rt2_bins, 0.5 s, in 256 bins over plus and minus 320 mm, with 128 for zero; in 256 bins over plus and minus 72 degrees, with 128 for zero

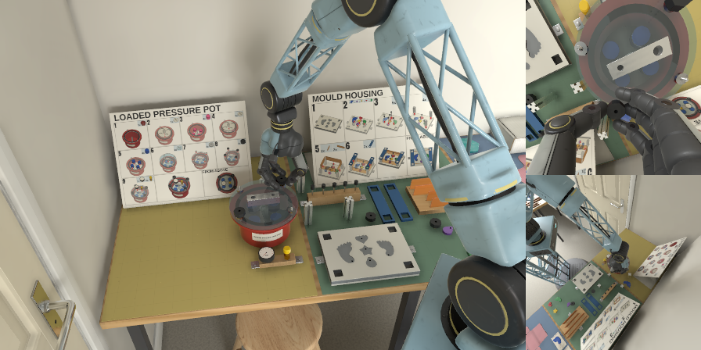R 648 -318 140, -1 1 -100, 98 22 0, 24, tips 0 -20 175, 30 11 174, 0 27 178, -30 10 174. Camera 137 536 974, 43 -64 -64, -85 -53 -4

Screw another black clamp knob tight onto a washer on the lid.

0 128 129 128 127 127 31 240 128 128 128 128 128 128 128 128 128 128 128 128
